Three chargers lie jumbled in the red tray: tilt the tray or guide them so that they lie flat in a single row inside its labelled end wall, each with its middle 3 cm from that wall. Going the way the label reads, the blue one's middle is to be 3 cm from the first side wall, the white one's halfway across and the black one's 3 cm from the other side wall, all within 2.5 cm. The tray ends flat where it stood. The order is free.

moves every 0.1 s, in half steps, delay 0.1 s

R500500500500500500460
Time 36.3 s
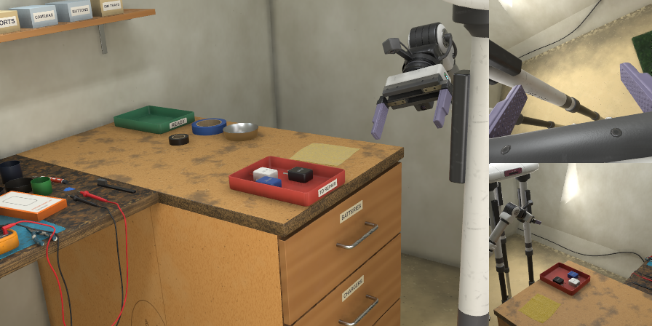C519 R564577520462552423424529557110e639609603

R491502509502504499460
R478508521503512498460
R459516539505522497500
R445522553507530495460
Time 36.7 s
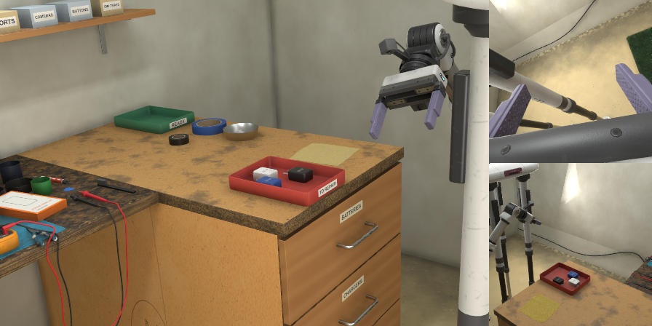C519 R558579525456555429431529566079e640608604

R434524563508536494460
R431526565510538493460e504486509
R433526564510538493460
R434526566508538494460
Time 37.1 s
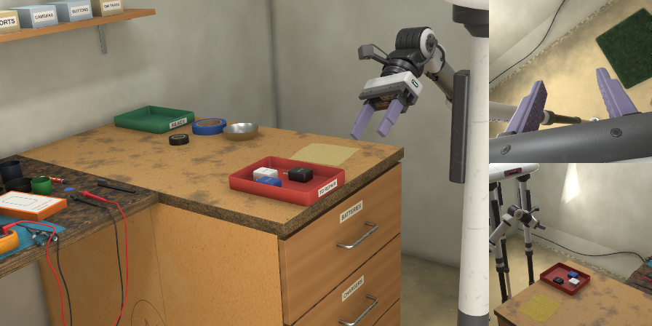C519 R546584537443560444449528581045e641605606

R435526568509538496471
R435528568511538495500
R434528566510538493500e483480500
R436528565508538494500e477484494
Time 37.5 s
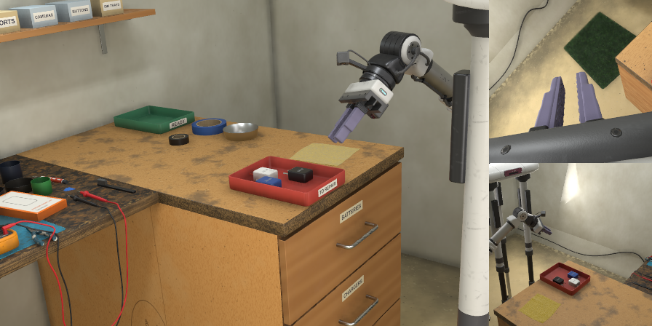C519 R531590553433567467477524594016e639600607

R436530565508538494500
R438530565510538493500
R438530565510538493500
R438530565511538495500
